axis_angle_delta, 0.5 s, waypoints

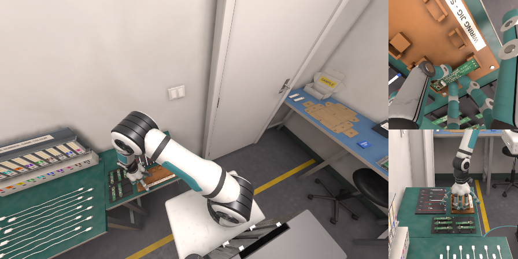R 446 352 826, 0 0 -100, 1 100 0, 18, tips 0 -18 147, 102 -33 138, 10 13 147, -10 14 147, -102 -33 138. Base. Camera 12 159 1731, 58 -26 -77, -40 -92 0

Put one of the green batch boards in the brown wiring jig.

position: 0.0 0.0 0.0; gripper: 2.3; thumb: 0.0 -0.3 0.0; index: 0.0 0.0 0.0; middle: 0.2 0.3 0.0; ring: -0.1 0.1 0.0; little: 0.0 0.0 0.0
base: 0.0 0.0 0.0
